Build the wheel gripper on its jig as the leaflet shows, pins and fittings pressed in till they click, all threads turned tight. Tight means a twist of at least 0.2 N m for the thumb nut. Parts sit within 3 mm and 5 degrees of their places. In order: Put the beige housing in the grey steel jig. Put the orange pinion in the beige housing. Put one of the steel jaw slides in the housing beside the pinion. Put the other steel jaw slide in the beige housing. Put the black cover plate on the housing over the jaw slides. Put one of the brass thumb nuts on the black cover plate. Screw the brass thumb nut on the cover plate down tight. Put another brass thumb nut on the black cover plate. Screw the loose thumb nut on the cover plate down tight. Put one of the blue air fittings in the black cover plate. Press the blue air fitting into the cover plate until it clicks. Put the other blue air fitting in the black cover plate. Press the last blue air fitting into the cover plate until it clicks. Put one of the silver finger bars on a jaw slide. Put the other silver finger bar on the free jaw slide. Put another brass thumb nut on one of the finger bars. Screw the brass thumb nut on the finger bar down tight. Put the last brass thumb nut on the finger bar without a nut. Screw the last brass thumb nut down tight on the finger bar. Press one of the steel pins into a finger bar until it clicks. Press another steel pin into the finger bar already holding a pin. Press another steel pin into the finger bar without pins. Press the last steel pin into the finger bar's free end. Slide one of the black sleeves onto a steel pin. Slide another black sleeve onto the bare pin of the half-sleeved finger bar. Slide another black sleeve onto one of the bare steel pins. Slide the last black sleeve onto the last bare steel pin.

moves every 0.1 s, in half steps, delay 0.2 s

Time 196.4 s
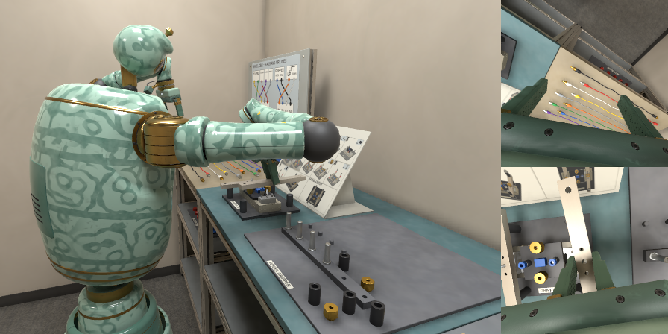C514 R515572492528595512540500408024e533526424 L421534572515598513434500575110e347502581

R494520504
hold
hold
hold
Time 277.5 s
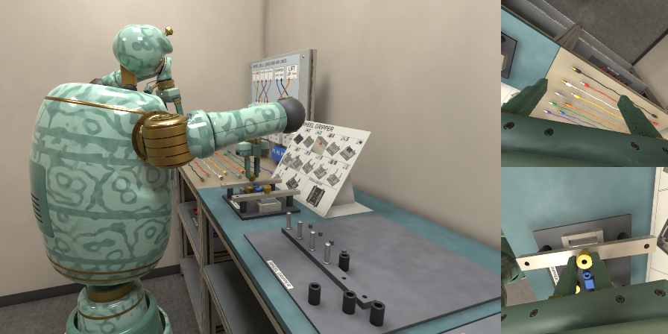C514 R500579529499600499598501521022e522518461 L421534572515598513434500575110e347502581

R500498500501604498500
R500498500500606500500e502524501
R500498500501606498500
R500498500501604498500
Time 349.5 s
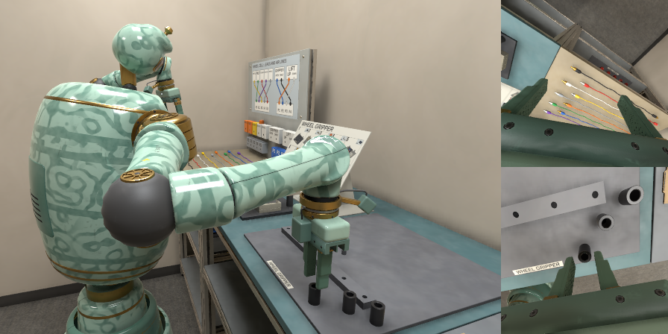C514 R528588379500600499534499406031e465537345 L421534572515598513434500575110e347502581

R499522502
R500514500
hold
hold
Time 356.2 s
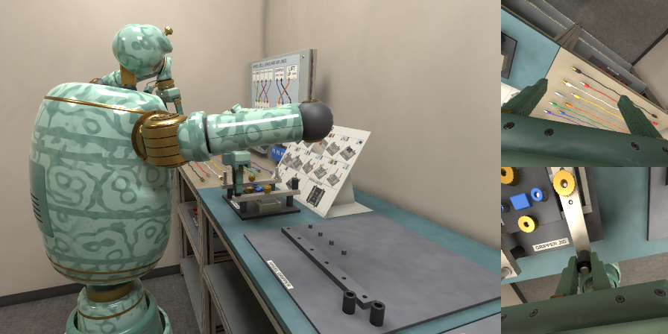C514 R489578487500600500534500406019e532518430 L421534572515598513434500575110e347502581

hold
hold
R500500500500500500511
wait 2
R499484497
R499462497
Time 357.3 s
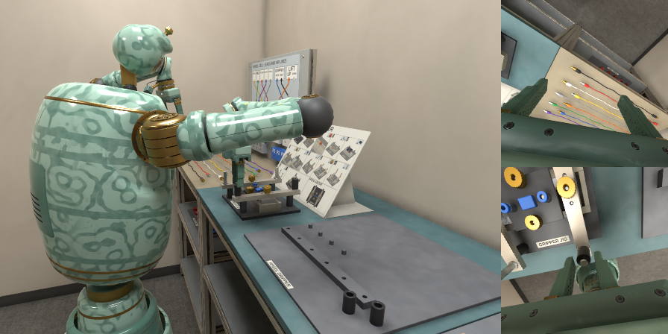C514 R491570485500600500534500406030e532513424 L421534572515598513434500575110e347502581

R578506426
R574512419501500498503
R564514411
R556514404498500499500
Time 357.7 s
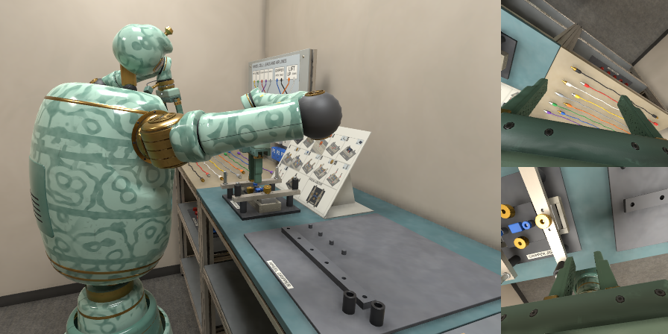C514 R506567472499600501534501406030e529515400 L421534572515598513434500575110e347502581

R551512401
R546512397
R540512395
R538512395
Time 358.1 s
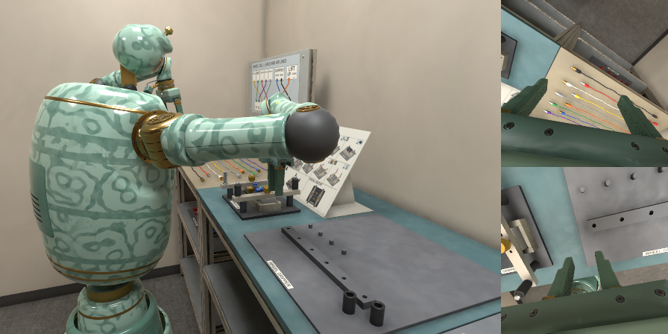C514 R518570451499600501534501406033e518522376 L421534572515598513434500575110e347502581

R536514394
R534514393
R532512393e422536448
R532512393e426532455
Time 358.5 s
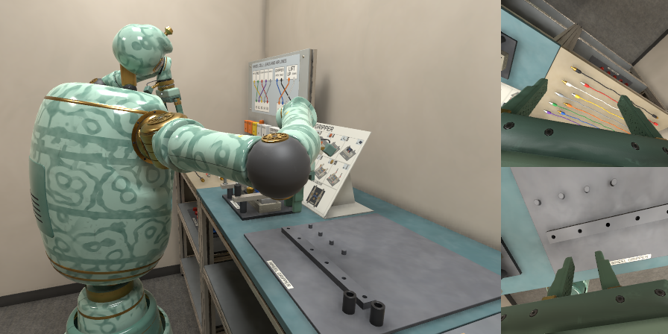C514 R526573428499600501534501406033e501531359 L421534572515598513434500575110e347502581

R532512393e431522461
R533514391
R533512391
R533512391
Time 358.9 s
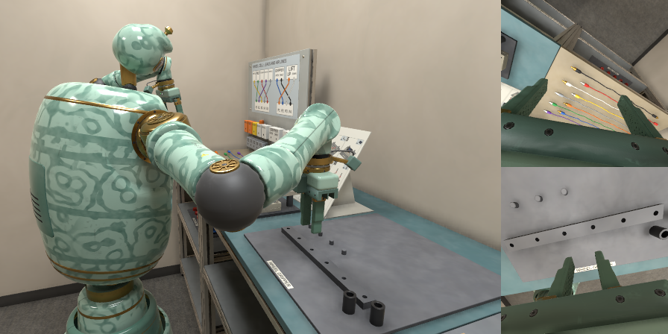C514 R533576402499600500534501406033e486536350 L421534572515598513434500575110e347502581

R532514393e461496485
R531514397e471498491
R523522421e479502493
R515534454e490512499
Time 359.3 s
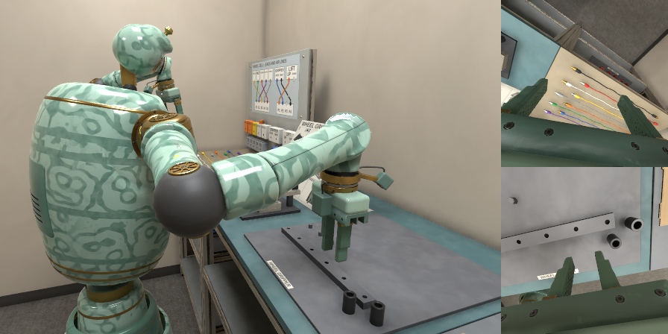C514 R539578382499600500534500406033e477535347 L421534572515598513434500575110e347502581

R506530481e497512501
R502514494e496502499
R501502498e500500500
hold
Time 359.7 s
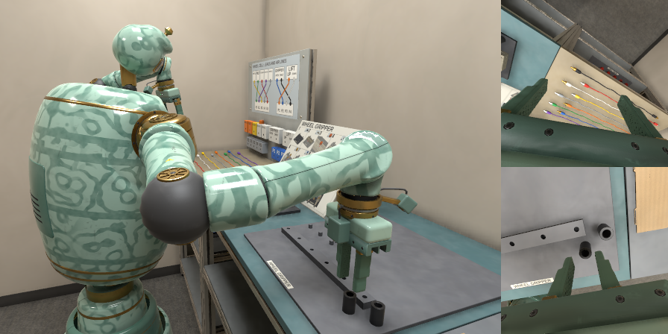C514 R542584373499600499534500406033e476537347 L421534572515598513434500575110e347502581

hold
R500500500
R500512500
R500524500
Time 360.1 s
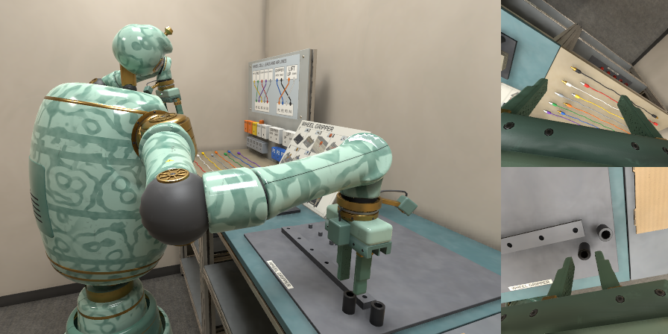C514 R542584373500600499534499406033e476537347 L421534572515598513434500575110e347502581

R500530500
R500530500
R500526500
R500524500
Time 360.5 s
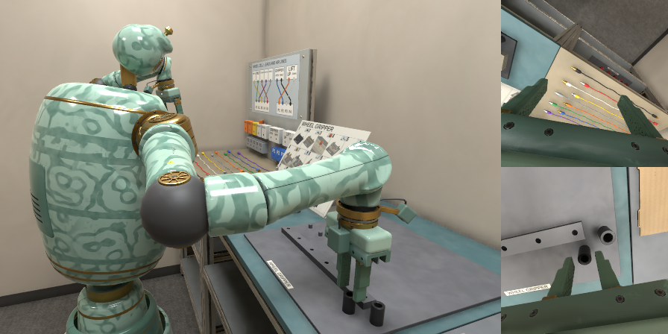C514 R542589373499600499534499406033e475539347 L421534572515598513434500575110e347502581

R498514499
R498504499
hold
R500500500500500500467
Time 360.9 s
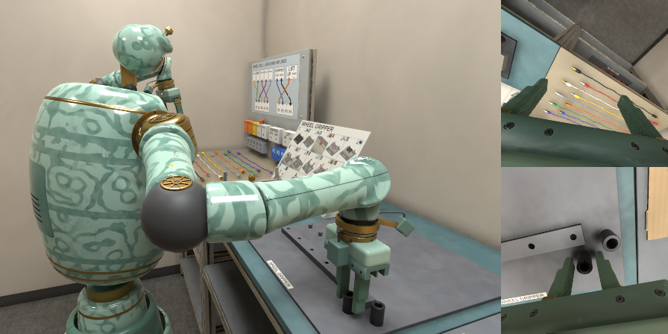C514 R542593373500600499534499406033e475540347 L421534572515598513434500575110e347502581

hold
hold
hold
hold
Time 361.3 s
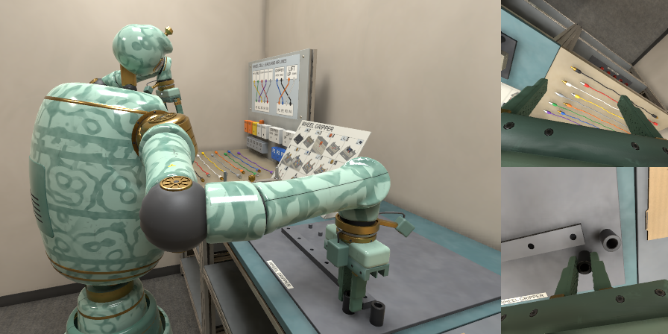C514 R542594373500600499534499406020e475540347 L421534572515598513434500575110e347502581

hold
R499476502
R498456508e503488499
R489450534e506490500
R480458563e517494505
R473468586e523498505
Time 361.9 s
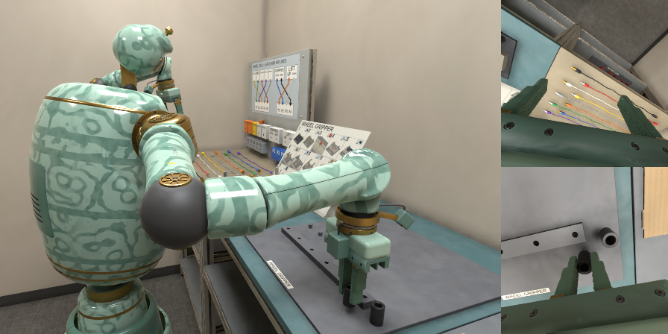C514 R541586377500600499534499406020e476538347 L421534572515598513434500575110e347502581

R468478599e534502511
R467482603e543498516
R467484603e552498521
R466482605e559492525
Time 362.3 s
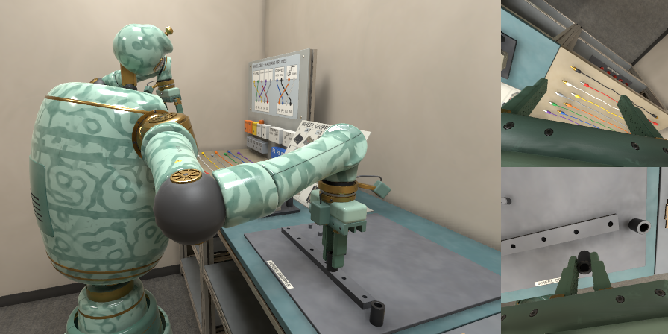C514 R536581394500600498534498406020e483537349 L421534572515598513434500575110e347502581

R467482605e566488531
R465482604e573480540
R463482602e575472547
R463484602
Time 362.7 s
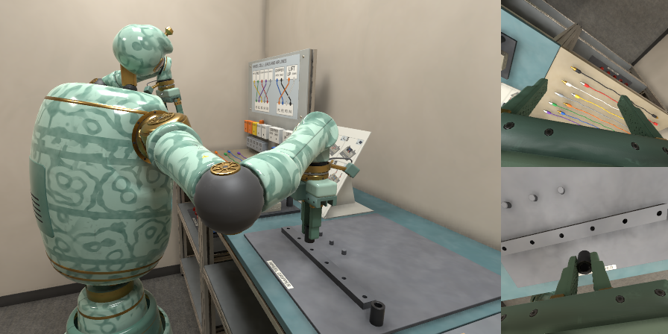C514 R529578416500600499534499406020e497534356 L421534572515598513434500575110e347502581

R461482601
R459482602
R457482602e571444586
R456484599e564444596
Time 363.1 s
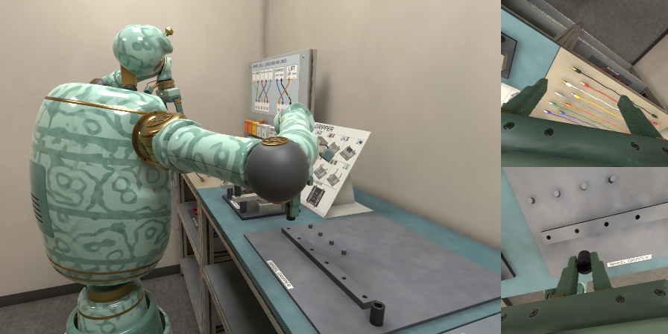C514 R521574438500600499534499406020e514525370 L421534572515598513434500575110e347502581

R452484598e553450603
R450484597e546456611
R449482599
R447482599
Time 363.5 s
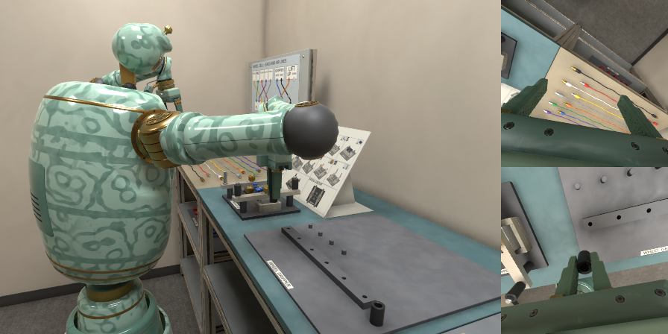C514 R512571460500600499534499406020e526514393 L421534572515598513434500575110e347502581

R446482596
R444482596
R444482596
R442482595
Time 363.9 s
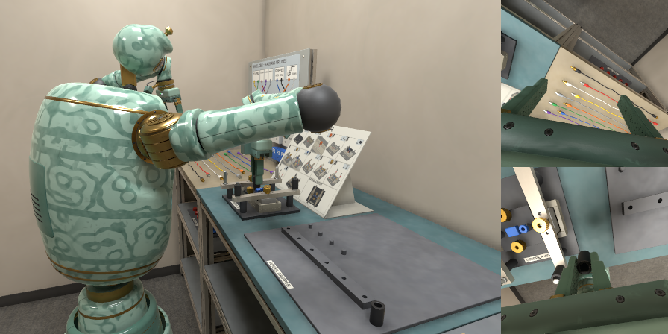C514 R501567481500600499534499406020e530508419 L421534572515598513434500575110e347502581

R442482595
R440484594
R441484592
R444488591
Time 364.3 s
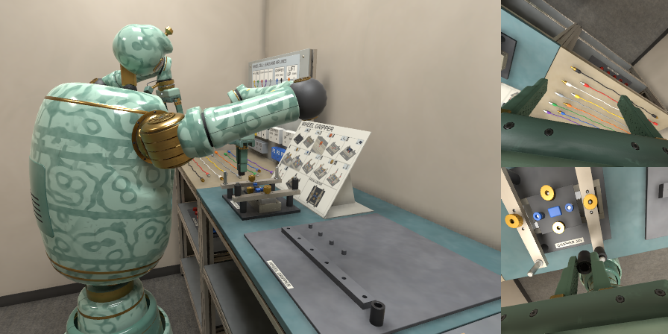C514 R489563501500600499534499406020e527505443 L421534572515598513434500575110e347502581

R450494583
R466514554
R483530526
R495524509
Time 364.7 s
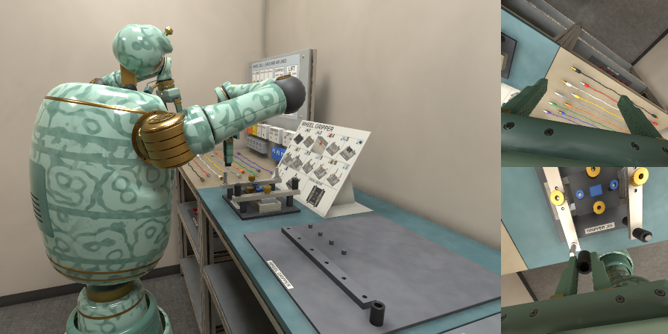C514 R477563519500600499534499406020e519505461 L421534572515598513434500575110e347502581

hold
R500500500
hold
hold
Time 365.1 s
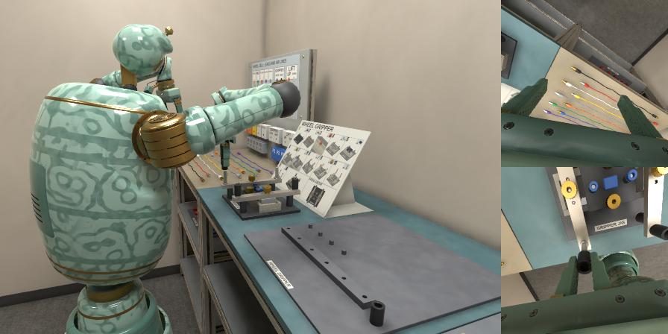C514 R476566521499600500534500406020e519507462 L421534572515598513434500575110e347502581

R500504500
R502508501501500498500
R501510498
R501510498
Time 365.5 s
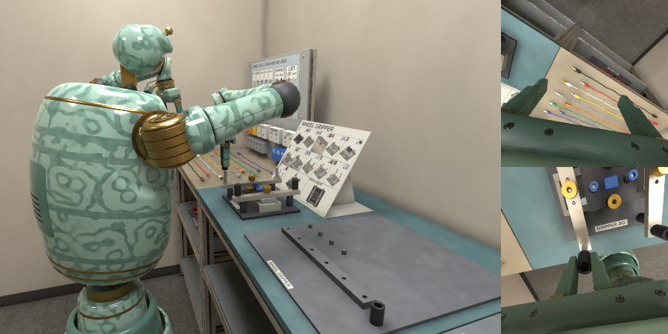C514 R477567521500600500534500406020e519507462 L421534572515598513434500575110e347502581

R500510500
R498510499
R498510499
R501510498
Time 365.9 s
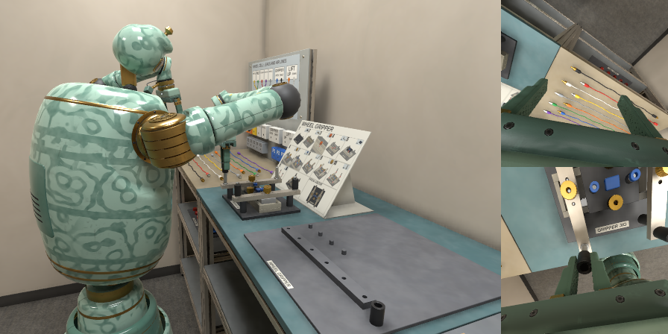C514 R477569521500600500534500406020e519508462 L421534572515598513434500575110e347502581

R501510498
R498510499
R498510499
R498510499
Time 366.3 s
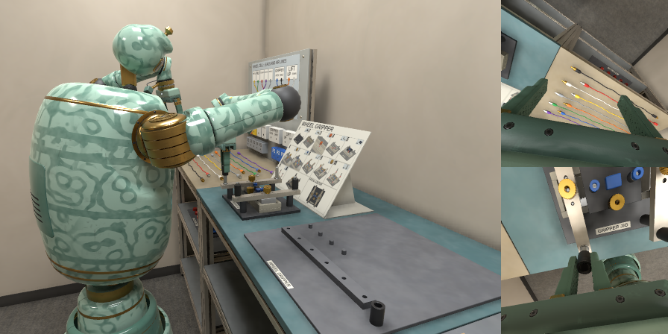C514 R477572521500600500534500406020e519510463 L421534572515598513434500575110e347502581

R500510500
R500510500
R498510499
R498510499
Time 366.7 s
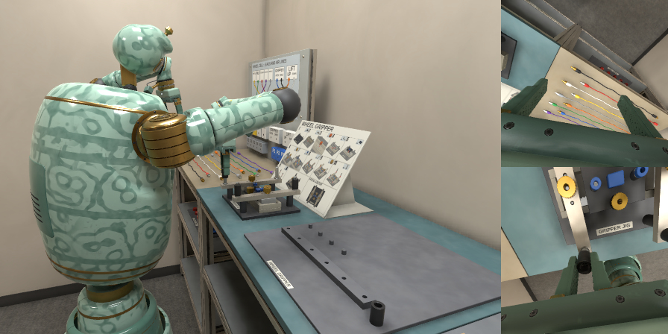C514 R477574521500600500534500406020e519511463 L421534572515598513434500575110e347502581

R498510499
R500510500
R498510499
R498510499
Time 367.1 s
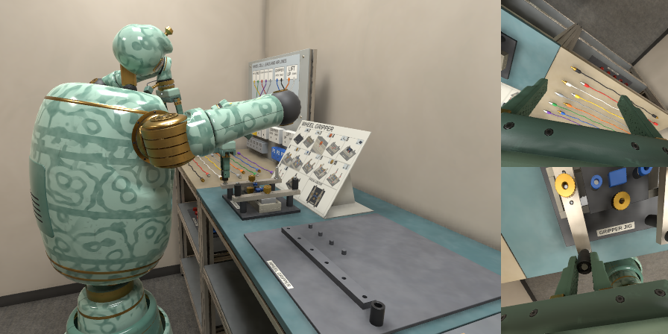C514 R477576521500600500534500406020e519513463 L421534572515598513434500575110e347502581

R498510499
R500510500
hold
R500498500
